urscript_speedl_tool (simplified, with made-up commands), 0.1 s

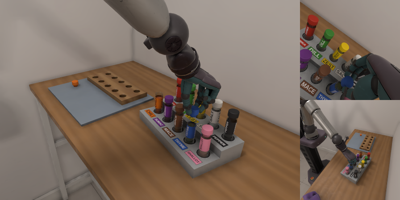R 122 295 493, 0 100 0, 83 0 55, 19, tips 15 31 124, 24 65 125, 6 64 125, -10 43 56, -22 42 51. Base. Camera 435, 1 48 88, 100 -2 0

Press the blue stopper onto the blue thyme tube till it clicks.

speedl(in_tool([0.003, -0.002, -0.001, 0.00, 0.00, 0.00]), a=5)
rq_move(244)
set_thumb([0.000, 0.000, 0.000])
set_index([0.000, 0.000, 0.000])
set_middle([0.000, 0.000, 0.000])
set_ring([0.000, 0.000, 0.000])
set_little([0.000, 0.000, 0.000])
set_base([0.000, 0.000, 0.00])
